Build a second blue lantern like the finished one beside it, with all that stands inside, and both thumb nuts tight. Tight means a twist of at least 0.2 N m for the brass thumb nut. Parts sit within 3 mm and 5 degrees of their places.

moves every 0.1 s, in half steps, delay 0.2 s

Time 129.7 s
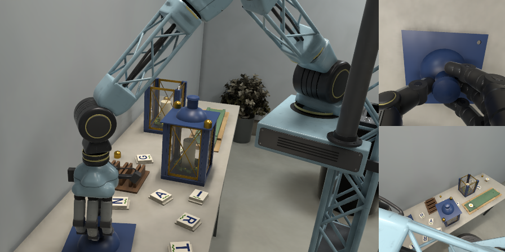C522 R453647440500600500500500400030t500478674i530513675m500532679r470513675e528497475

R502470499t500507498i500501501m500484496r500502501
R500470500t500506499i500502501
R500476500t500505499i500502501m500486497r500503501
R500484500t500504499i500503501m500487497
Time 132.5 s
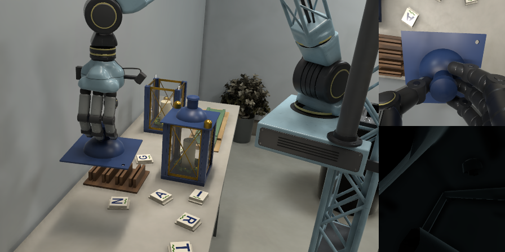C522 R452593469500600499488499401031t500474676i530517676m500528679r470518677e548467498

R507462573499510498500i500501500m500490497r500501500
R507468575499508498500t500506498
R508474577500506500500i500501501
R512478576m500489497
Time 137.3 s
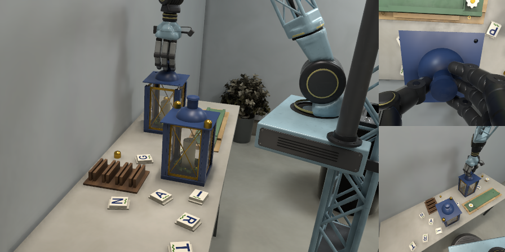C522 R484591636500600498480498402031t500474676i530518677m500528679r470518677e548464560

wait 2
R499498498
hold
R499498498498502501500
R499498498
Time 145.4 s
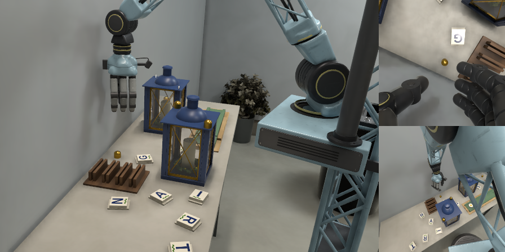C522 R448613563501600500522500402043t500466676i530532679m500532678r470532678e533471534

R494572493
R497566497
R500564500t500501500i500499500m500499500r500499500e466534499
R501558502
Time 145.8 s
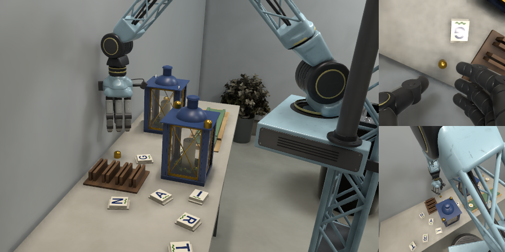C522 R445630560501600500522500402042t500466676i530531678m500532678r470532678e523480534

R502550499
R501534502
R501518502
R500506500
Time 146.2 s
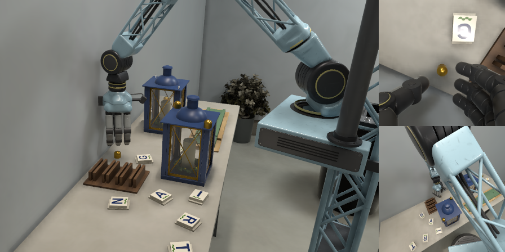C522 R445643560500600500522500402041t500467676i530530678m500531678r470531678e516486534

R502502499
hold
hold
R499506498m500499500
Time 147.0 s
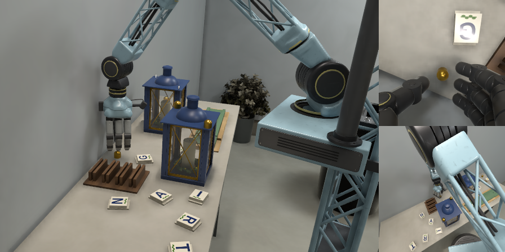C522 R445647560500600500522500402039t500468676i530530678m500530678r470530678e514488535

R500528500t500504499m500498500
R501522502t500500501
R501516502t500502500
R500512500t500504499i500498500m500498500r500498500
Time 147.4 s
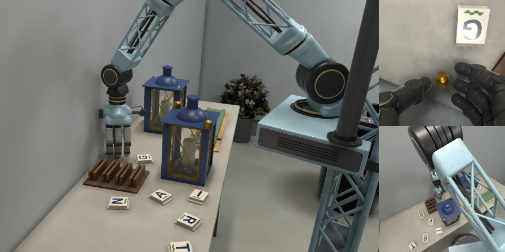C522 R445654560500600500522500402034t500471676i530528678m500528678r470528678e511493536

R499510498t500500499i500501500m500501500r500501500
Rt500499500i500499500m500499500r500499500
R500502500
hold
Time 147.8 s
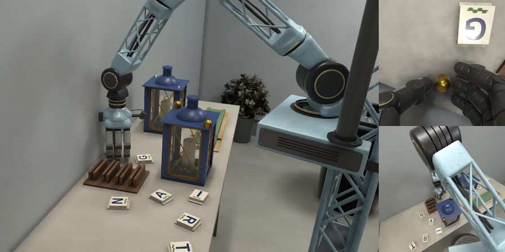C522 R444657560500600500522500402031t500473675i530528678m500528678r470528678e510495537

hold
Rt500503500i500498500m500498500r500497500
Rt500504500i500496500m500496500r500496500
Rt500504500r500496500
Rt500504500i500496500m500496500r500496500
Rt500504500i500496500m500496500r500496500
Rt500504500m500496500r500496500
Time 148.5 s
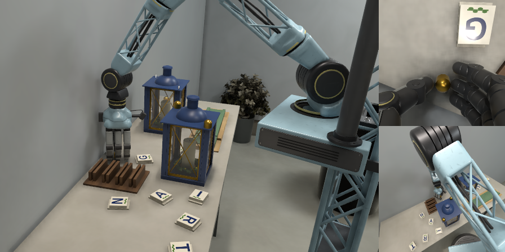C522 R444657560500600500522500402027t500474676i530524678m500524678r470524678e509495537

Rt500499500i500496500m500501500r500496500
Rt500508497i500497499m500496499r500497499
Rt500517493i500493498m500491497r500493497
Rt500522491i500492497m500487496r500491497
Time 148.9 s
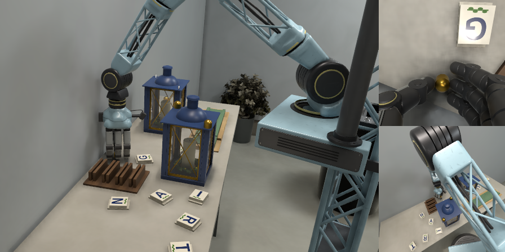C522 R444657560500600500522500402023t500477676i530521678m500523678r470520678e509495537

Rt500517493r500493498
Rt500514495m500482495
Rt500510497m500484496
Rt500507498i500500501m500485496r500501501
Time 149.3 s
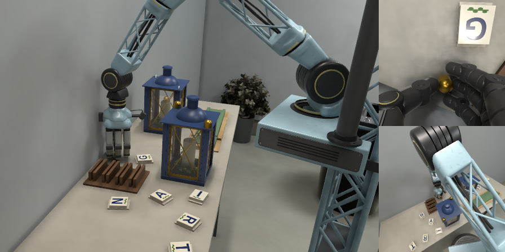C522 R444657560500600500522500402019t500484673i530513675m500526679r470512675e509495537

Rt500506498i500502501m500486496r500502501
R500498500t500503499i500503501m500487496r500503501
R500494500t500502500i500504501m500488497r500503501
R502490499t500501500m500489497r500504501
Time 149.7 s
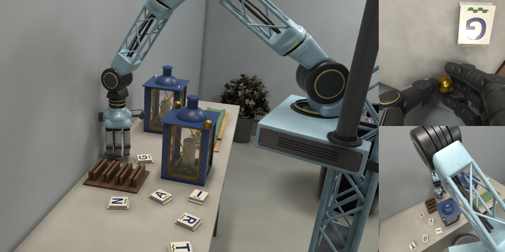C522 R444657560500600500522500402020t500483674i530512675m500526679r470512675e509495537

R504484501t500501500i500503501
R502482501m500491497
R502482499m500490497
R501482498t500504499m500490497e509490487
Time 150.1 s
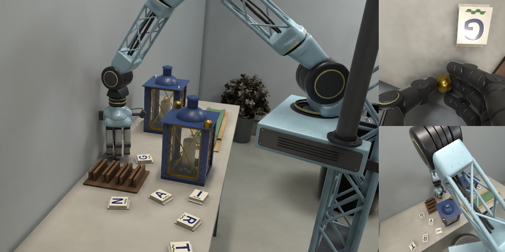C522 R445655560500600500522500402021t500481675i530516676m500525679r470515676e511493537

R504482499m500490497
R502484499t500505498i500499500
R501488502
R500492500
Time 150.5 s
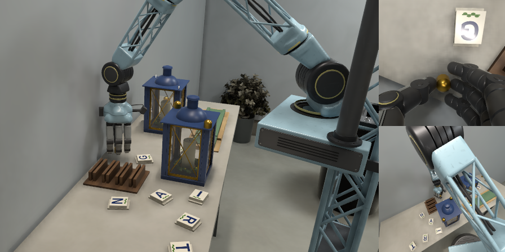C522 R445651559500600500522500403021t500479676i530517677m500523679r470516677e513491535

hold
hold
R501498502
hold
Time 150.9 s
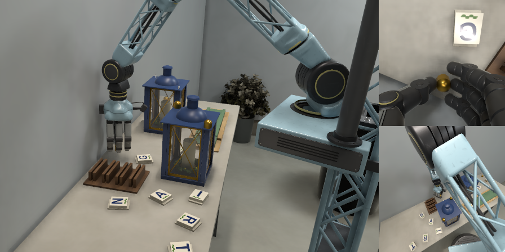C522 R445649559500600500522500402021t500480676i530516677m500523679r470516677e513490535

hold
R502494499
R502484501
R505470503
R505456503
R507442504
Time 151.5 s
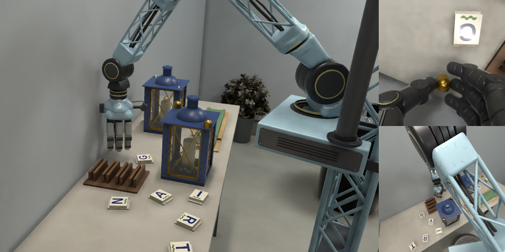C522 R446648560500600500522500402021t500480676i530516677m500523679r470516677e514489535

R510430505
R512424505e543458490
R512420505
R515418508
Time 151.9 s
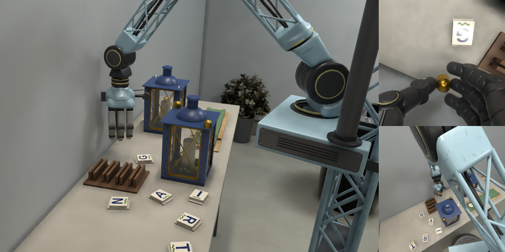C522 R447636561500600500522500402021t500480676i530516677m500523679r470516677e521481535

R518418513
R523424520
R529430527499502498500
R535436535499504498500e547466505
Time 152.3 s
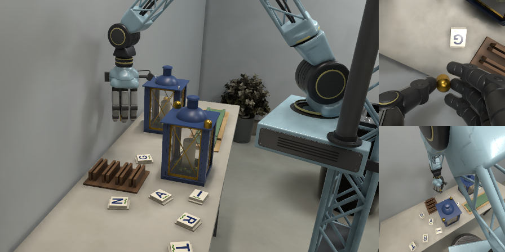C522 R450619562500600500522500402021t500480676i530516677m500523679r470516677e532472534

R543440540498506499500
R545448541498508499500
R547454547498508499500
R550458550498508499500
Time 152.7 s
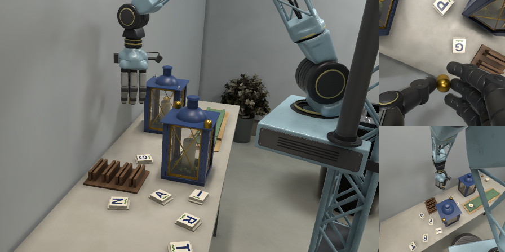C522 R458604569500600499520499402021t500480676i530516677m500523679r470516677e543464537

R552460549498508499500
R552460549498506499500
R550460550498506499500
R549462552498508499500e538484508
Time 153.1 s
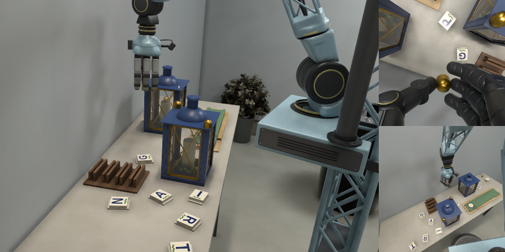C522 R468595579500600497514497401021t500480676i530516677m500523679r470516677e553458541

R549466554498508499500
R550474556
R550480563499504498500
R551492566
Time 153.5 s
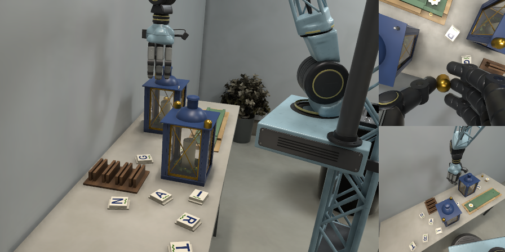C522 R479587591500600495508495400021t500480676i530516677m500523679r470516677e562455544

R548500565
R544506564
R540508559
R533512549
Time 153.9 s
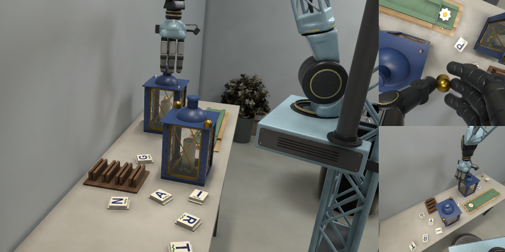C522 R489585605500600495507495400021t500480676i530516677m500523679r470516677e566453548

R523514535e490504509
R514522519
R507528508
R501524504
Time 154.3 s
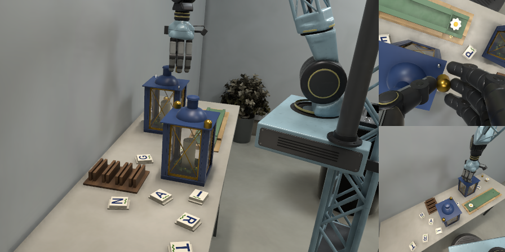C522 R496587615500600495507495400021t500480676i530516677m500523679r470516677e565454552

R500516500
hold
R500502500
hold
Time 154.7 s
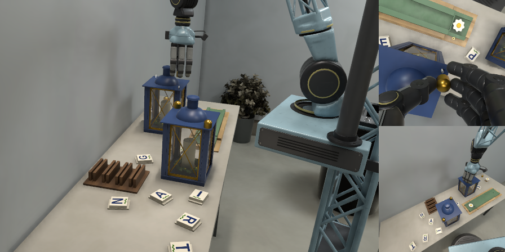C522 R497592616500600495507495400021t500480676i530516677m500523679r470516677e563455553

hold
R500506500
R502512499
R500516500
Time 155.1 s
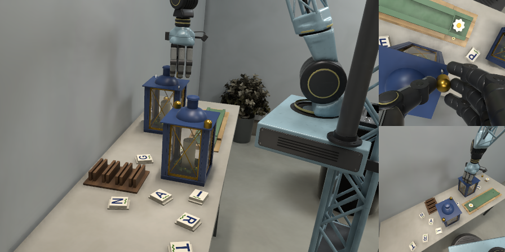C522 R497593616500600495507495400021t500480676i530516677m500523679r470516677e562455553

R500518500
R500518500
R502518499
R502518499
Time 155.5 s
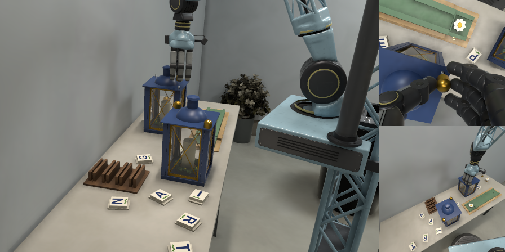C522 R497596616501600495507495400021t500480676i530516677m500523679r470516677e561456554

R500516500
R499512498
R499508498
R500504500
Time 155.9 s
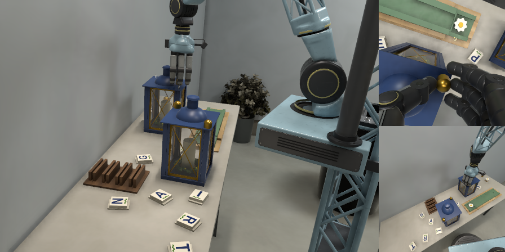C522 R497600617501600495507495400021t500480676i530516677m500523679r470516677e559457555

R501504502
R500504500
R500504500
hold
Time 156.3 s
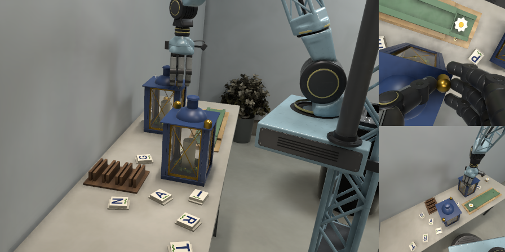C522 R497601616500600495507495400021t500480676i530516677m500523678r470516677e558458555

hold
hold
R500500500
R500502500
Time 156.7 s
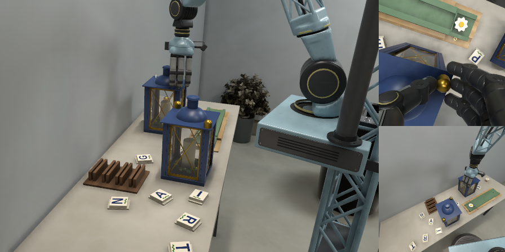C522 R497602616500600495507495400021t500480676i530516677m500523679r470516677e557458556

hold
R501502502
hold
hold
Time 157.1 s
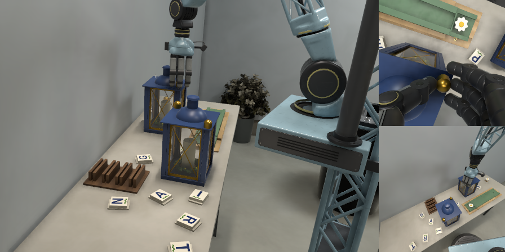C522 R497602616500600495507495400021t500480676i530516677m500523679r470516677e557458556

hold
R502502499t500504499m500489497r500499500
hold
R500502500
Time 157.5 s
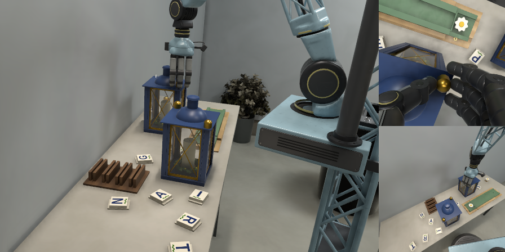C522 R497602616500600495507495400021t500480675i530516677m500523678r470516677e557458556

R500502500
R501504502i500501500m500492497r500501500
hold
Rt500504499m500492498
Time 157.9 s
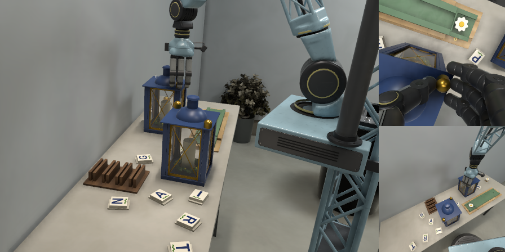C522 R497603616500600495507495400021t500479676i530516677m500523679r470515677e557458556

hold
Rm500490497
hold
Rm500491497
R501500502
R501502502
R501504502
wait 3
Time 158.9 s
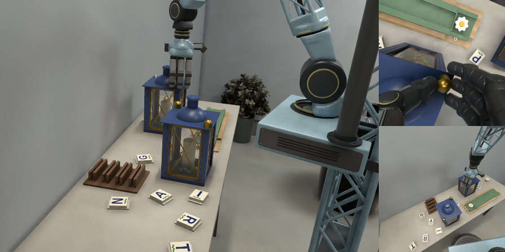C522 R497604616500600495507495400021t500480676i530517677m500524678r470516677e556459556

hold
R502504501500514500500e493502492
R502502501500530500500
R502502499500536500500
R502502501500538500500
R502502499500538500500
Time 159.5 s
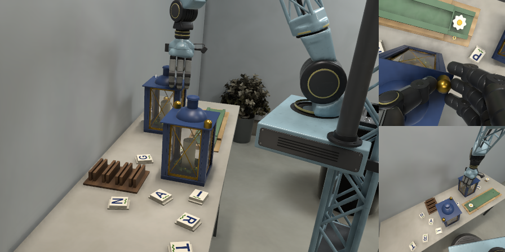C522 R497604616500600495496495400021t500480676i530517677m500524678r470516677e556459555

R500502500500536500500
R500502500500536500500
R502502499500536500500
R502502499502536499500
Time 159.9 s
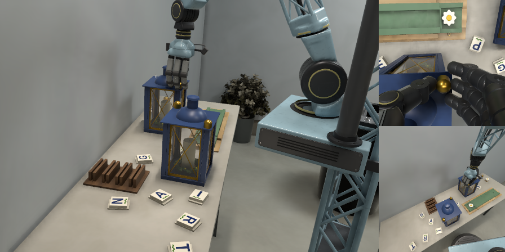C522 R497604616498600495469495405021t500480676i530517677m500524678r470516677e555459553

R500502500502536499500e489502484
R500502500500536500500
R500502500500536500500
R502502499500536500500
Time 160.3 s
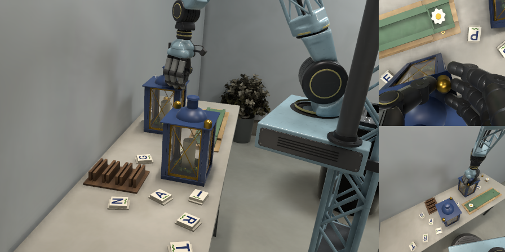C522 R498604616497600496445495417021t500480676i530517677m500524678r470516677e554459551

R500502500500536500500
R500502500500536500500
R500502500500536500500
R500502500500538500500e491504482
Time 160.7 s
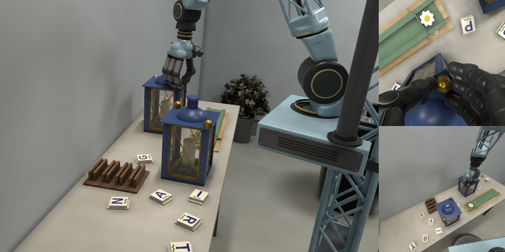C522 R498604616496600497425495434021t500480676i530517677m500523678r470516677e553459549

R500502500500534500500
R500502500500520500500
R500502500500508500500
hold
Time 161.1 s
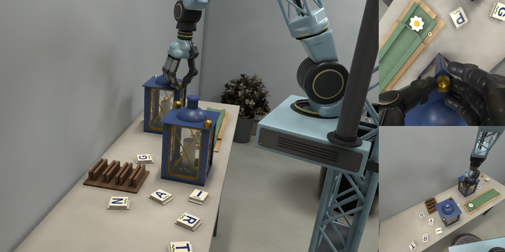C522 R498604616495600498410495456021t500480676i530517677m500523678r470516677e552459546

hold
Rt500503499m500493498
Rt500501499m500498499
Rt500499500m500501500
Ri500501500r500501500
Rt500499500i500502500m500501500r500502500
Rt500499500m500501500
